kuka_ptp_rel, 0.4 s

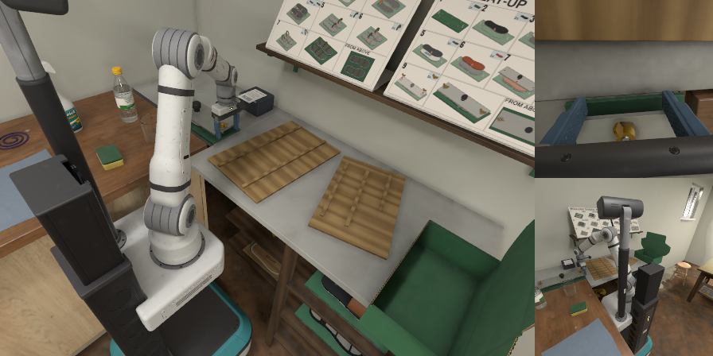R joints -31 18 108 -2 55 -59, 472 237 39, 0 -3 -100, -100 -2 0, 83. Torso joints 408. Base. Camera -182 -516 711, 57 46 -68, 68 -73 8

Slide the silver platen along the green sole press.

PTP_REL {A1 -2.13, A2 1.80, A3 -2.60, A4 -0.64, A5 1.55, A6 2.35}
